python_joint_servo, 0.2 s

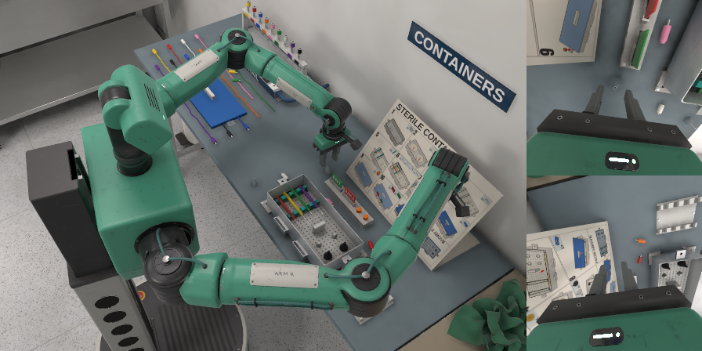R joints 96 29 -89 64 93 -96 -67, 745 -234 186, 0 0 -100, -98 -21 0, 27. L joints 95 29 -104 88 -85 79 -20, 643 134 59, -1 0 -100, -98 -22 1, 40. Torso joints 607. Base. Camera 82 -794 1274, 21 60 -77, 94 -34 0
right.servo_j([1.679, 0.514, -1.548, 1.124, 1.619, -1.673, -1.167])
right.gripper.move(0.027)
left.servo_j([1.655, 0.512, -1.816, 1.533, -1.487, 1.371, -0.350])
left.gripper.move(0.040)
torso.move(0.607)
base.move(0.000, 0.000, 0.000)

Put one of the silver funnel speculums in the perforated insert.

left.servo_j([1.642, 0.510, -1.821, 1.533, -1.498, 1.359, -0.346])
